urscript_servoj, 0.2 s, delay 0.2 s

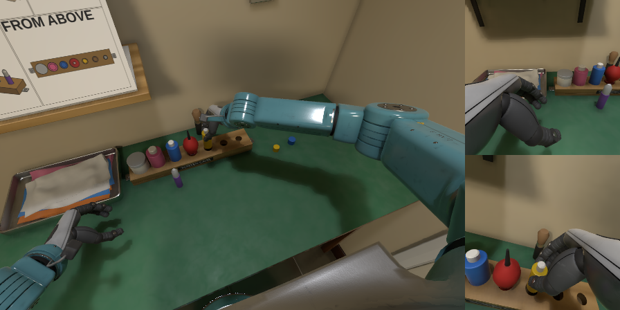R joints 65 33 -78 85 34 -47 86, 607 -110 858, 8 43 -90, 98 -21 -1, 21, tips 15 28 124, 21 64 125, 4 64 125. L joints 1 50 -31 132 6 -52 95, 408 179 862, 23 -57 -79, -93 -38 0, 52, tips 15 -14 124, 21 -81 126, 4 -80 125. Torso joints 318. Base. Head -20 53. Camera 134 -26 1365, 57 -21 -80, -34 -94 0
servoj([1.1300, 0.5783, -1.3598, 1.4815, 0.5897, -0.8177, 1.4997]) # right
rq_move(198) # right
set_thumb([0.015, 0.028, 0.124]) # right
set_index([0.021, 0.064, 0.125]) # right
set_middle([0.004, 0.064, 0.125]) # right
servoj([0.0190, 0.8756, -0.5393, 2.2970, 0.1032, -0.9073, 1.6526]) # left
rq_move(117) # left
set_thumb([0.015, -0.014, 0.124]) # left
set_index([0.021, -0.081, 0.126]) # left
set_middle([0.004, -0.080, 0.125]) # left
set_torso([0.318])
set_base([0.000, 0.000, 0.0000])
set_head([-0.3513, 0.9201])

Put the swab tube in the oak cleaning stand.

servoj([1.1246, 0.5749, -1.3590, 1.4808, 0.5757, -0.8168, 1.5071]) # right
rq_move(237) # right
set_thumb([0.016, 0.040, 0.121]) # right
set_index([0.021, 0.056, 0.123]) # right
set_middle([0.004, 0.058, 0.123]) # right
set_thumb([0.015, -0.013, 0.124]) # left
set_base([0.000, 0.000, -0.0002])
